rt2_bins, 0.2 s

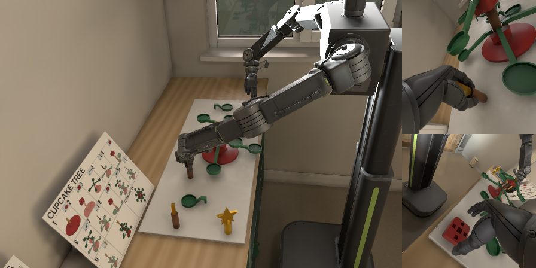R 400 -420 64, -1 0 -100, -8 100 0, 77, tips 13 -5 104, 20 84 105, 6 84 105, -8 34 56, -18 33 50. L 598 163 67, 0 0 -100, -46 89 0, 17, tips 13 -23 104, 20 -53 105, 5 -52 105, -8 -34 53, -17 -33 48. Base. Camera 249 1221 991, 22 -79 -57, -97 -21 -8

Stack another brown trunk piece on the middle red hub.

0 128 128 128 128 128 128 13 128 128 128 128 128 128 128 128 128 128 128 128 128 128 128 128 128 146 128 129 127 247 128 128 128 128 128 128 128 129 128 128 128 127 128 128 127 128 128 128
